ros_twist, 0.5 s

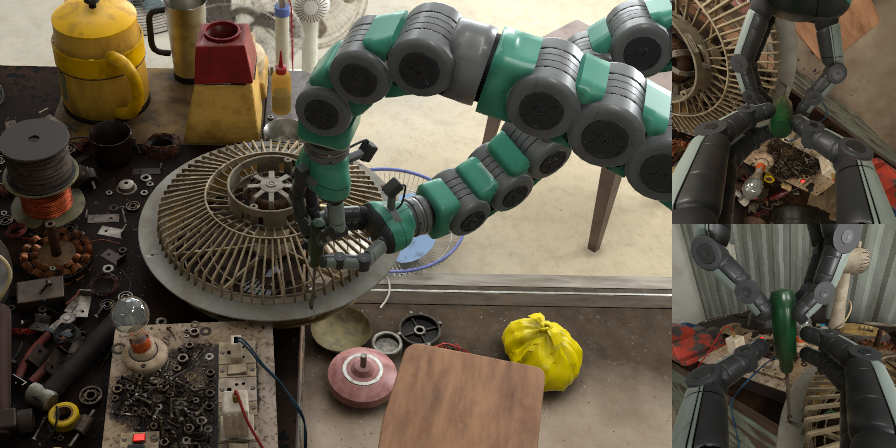R 787 242 185, 64 77 3, 76 -64 3, 31, tips 0 -24 146, 12 24 147, -12 23 146. L 789 249 227, 7 -2 -100, -80 60 -7, 11, tips 0 14 144, 12 -16 146, -12 -12 146. Camera 435 1195 1163, 24 -70 -67, -94 -35 3

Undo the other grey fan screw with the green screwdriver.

right_twist: {linear: {x: 0.000, y: 0.000, z: 0.002}, angular: {x: 0.00, y: 0.00, z: 0.00}}
right_gripper: {position: 0.031}
right_thumb: {thumb_x: 0.000, thumb_y: 0.000, thumb_z: 0.000}
right_index: {index_x: 0.000, index_y: 0.000, index_z: 0.000}
right_middle: {middle_x: 0.000, middle_y: 0.000, middle_z: 0.000}
left_twist: {linear: {x: -0.004, y: -0.005, z: 0.001}, angular: {x: -0.10, y: 0.00, z: 2.10}}
left_gripper: {position: 0.000}
left_thumb: {thumb_x: 0.000, thumb_y: 0.000, thumb_z: 0.000}
left_index: {index_x: 0.000, index_y: 0.000, index_z: 0.000}
left_middle: {middle_x: 0.000, middle_y: 0.000, middle_z: 0.000}
